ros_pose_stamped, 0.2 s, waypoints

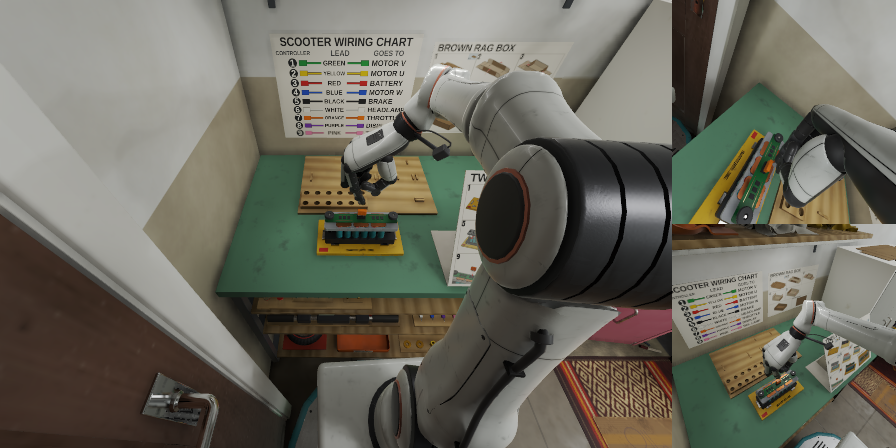R 520 56 167, 4 -1 -100, 6 100 -1, 0, tips 33 66 117, 25 70 177, 9 62 107, -14 57 96, -34 54 90. Base. Camera 19 152 635, 66 -3 -75, -5 -100 0
pose: {position: {x: 0.5203, y: 0.0555, z: 0.1666}, orientation: {x: 0.028, y: 0.999, z: -0.003, w: 0.018}}
gripper: {position: 0.0000}
thumb: {thumb_x: 0.0326, thumb_y: 0.0659, thumb_z: 0.1171}
index: {index_x: 0.0246, index_y: 0.0701, index_z: 0.1772}
middle: {middle_x: 0.0089, middle_y: 0.0619, middle_z: 0.1073}
ring: {ring_x: -0.0144, ring_y: 0.0568, ring_z: 0.0961}
little: {little_x: -0.0339, little_y: 0.0537, little_z: 0.0901}
base: {forward: 0.0000, left: 0.0000, turn_left: 0.000}

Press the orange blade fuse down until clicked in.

pose: {position: {x: 0.5201, y: 0.0553, z: 0.1646}, orientation: {x: 0.028, y: 0.999, z: -0.003, w: 0.018}}
thumb: {thumb_x: 0.0303, thumb_y: 0.0627, thumb_z: 0.1143}
index: {index_x: 0.0244, index_y: 0.0671, index_z: 0.1764}
middle: {middle_x: 0.0089, middle_y: 0.0616, middle_z: 0.1061}
ring: {ring_x: -0.0144, ring_y: 0.0570, ring_z: 0.0944}
little: {little_x: -0.0319, little_y: 0.0551, little_z: 0.0850}
base: {forward: 0.0000, left: 0.0001, turn_left: 0.000}
